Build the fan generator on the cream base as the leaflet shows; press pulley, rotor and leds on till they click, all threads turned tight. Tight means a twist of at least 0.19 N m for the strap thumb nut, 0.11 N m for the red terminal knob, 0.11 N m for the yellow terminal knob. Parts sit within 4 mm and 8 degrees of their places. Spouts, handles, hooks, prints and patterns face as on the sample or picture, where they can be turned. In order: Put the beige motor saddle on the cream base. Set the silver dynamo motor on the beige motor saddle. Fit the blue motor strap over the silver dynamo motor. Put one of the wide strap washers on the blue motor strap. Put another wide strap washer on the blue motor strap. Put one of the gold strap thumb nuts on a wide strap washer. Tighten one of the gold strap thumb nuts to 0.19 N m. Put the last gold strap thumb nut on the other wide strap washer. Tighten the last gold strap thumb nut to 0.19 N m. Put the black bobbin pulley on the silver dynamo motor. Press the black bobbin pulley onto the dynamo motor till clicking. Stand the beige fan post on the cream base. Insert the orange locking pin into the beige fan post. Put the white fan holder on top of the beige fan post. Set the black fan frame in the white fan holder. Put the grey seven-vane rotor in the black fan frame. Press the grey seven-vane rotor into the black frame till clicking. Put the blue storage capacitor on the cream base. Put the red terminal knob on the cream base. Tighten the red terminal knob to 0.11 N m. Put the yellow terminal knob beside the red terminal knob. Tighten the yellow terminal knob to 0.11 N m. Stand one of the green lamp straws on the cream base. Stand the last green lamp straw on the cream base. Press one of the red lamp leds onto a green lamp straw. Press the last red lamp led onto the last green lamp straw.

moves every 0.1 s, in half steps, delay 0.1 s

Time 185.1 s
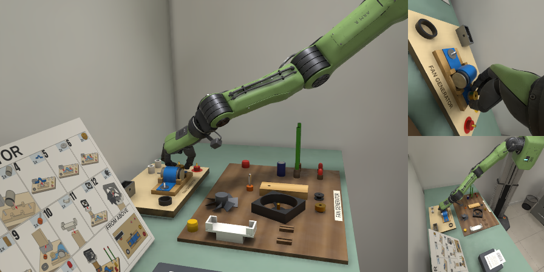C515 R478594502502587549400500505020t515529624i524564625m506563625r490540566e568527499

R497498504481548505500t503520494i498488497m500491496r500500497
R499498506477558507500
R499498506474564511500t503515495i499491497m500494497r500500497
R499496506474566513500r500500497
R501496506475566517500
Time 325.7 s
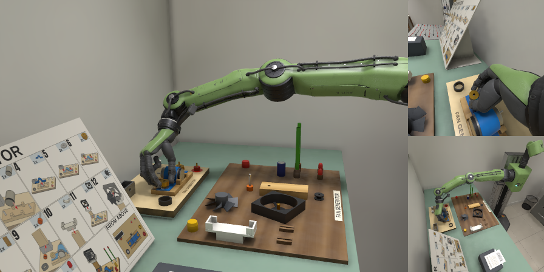C515 R469594476523591465416500445027t515525624i524568626m506566625r490542556e546534498

R501496494522468517500r500500507
R503498492525456524500r500499506
R505498493526446528500r500499505
R505498493524438532500
R505498495520434533500
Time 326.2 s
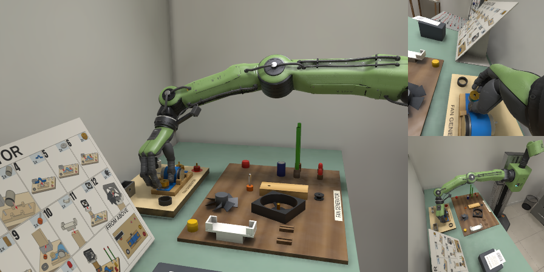C515 R469594475513599490441500420032t515523624i524571626m506570625r490541565e544531493

R508498497516434532500
R508498499512434532500
R506500499507436533500r500499501
R506500499503438535500
R508502503499440534500
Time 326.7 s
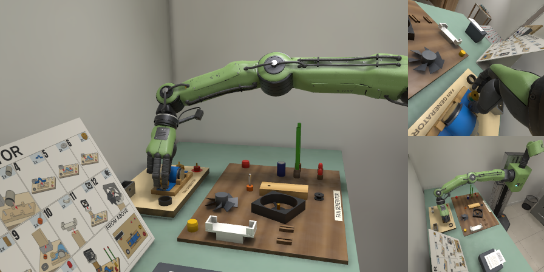C515 R469594475484599501495500400033t515523624i524571626m506570625r490540566e544530492

R508502503495444534500
R505502505494454531500
R503500505492464527500
R504500503493474519500
R504502501494482515500t500504500i500494499m500496500
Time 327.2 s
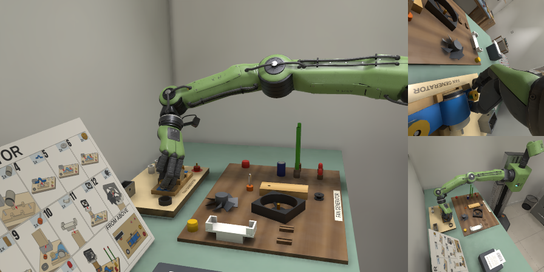C515 R469594475460590485536500407033t515523624i524571626m506570625r490540566e545532496

R502500500497490508500t500505500i500493499m500495500
Rt500505500m500495500
Rt500505500i500495500m500495500
R500500500500502498500t500504500i500496500m500495500
R500500498503508494500t500499500i500501500m500495500
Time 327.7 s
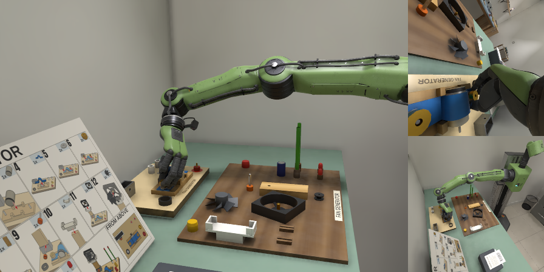C515 R470594475457588481541500409020t515528625i524564626m506563626r490540566e545533497

R498500498506514489500t500501500i500499500m500499500
R498498498506522483500t501510498i499495499m500496498r500500499
R496498497507530479500t502520494i498490497m500492496r500500497
R494498497506540473500
R495498495505550466500t503519494i499490497m500491496r500500497
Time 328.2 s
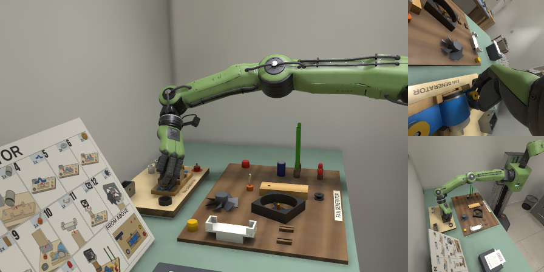C515 R469594475467594492524500403017t514530624i524563625m506562625r490540564e544531494

R494498497503558464500i499490497r500500497
R494498497499562465500
R494498499495562467500t503521493i498489497m499490496r500500497
R496500501493562467500t503523492i498489496m499489496r500501497
R496500501488562468500t504524491i498488496
